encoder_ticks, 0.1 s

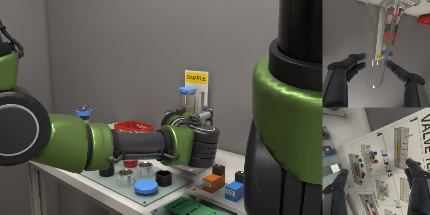R joints -12 12 108 14 -110 26, 618 -93 172, 72 10 -69, 69 -28 67, 126, tips 0 -75 146, 12 74 147, -12 74 147. L joints -25 6 76 -94 -81 11, 652 172 152, 96 26 6, -26 97 1, 42, tips 0 29 144, 12 -30 146, -12 -31 146. Torso joints 675. Camera -72 -238 335, 80 57 -20, 58 -81 0
1917,2190,3275,2208,793,2341,126,0,-75,146,12,74,147,-12,74,147,1763,2118,2910,976,1131,2169,42,0,29,144,12,-30,146,-12,-31,146,675

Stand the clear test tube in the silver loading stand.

1917,2190,3275,2208,793,2341,126,0,-75,146,12,74,147,-12,74,147,1764,2122,2892,973,1131,2184,28,0,3,135,12,-5,138,-12,-6,139,675
